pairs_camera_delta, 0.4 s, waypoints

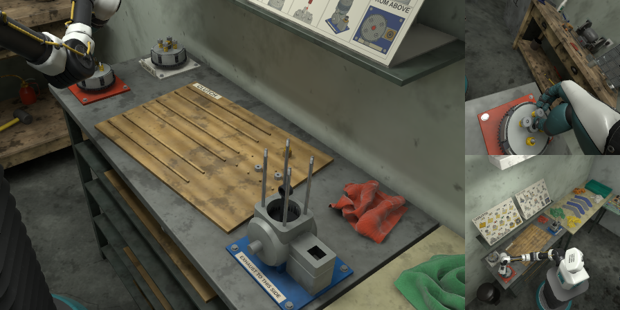R -457 -294 1460, 0 79 61, -95 -20 26, 19, tips 15 30 125, 24 64 126, 6 64 125, -10 40 66, -22 39 60. Base. Camera 759, 0 -79 -61

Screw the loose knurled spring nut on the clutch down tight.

position x=+0 y=+0 z=+1 rotation rx=-0.1 ry=+0.1 rz=+0.1 grip=-19 thumb thumb_x=+0 thumb_y=+4 thumb_z=+0 index index_x=+0 index_y=-8 index_z=+0 middle middle_x=+0 middle_y=-7 middle_z=+0 ring ring_x=+0 ring_y=-1 ring_z=-1 little little_x=+0 little_y=+0 little_z=+0 | base forward=+0 left=+0 turn_left=+0.0
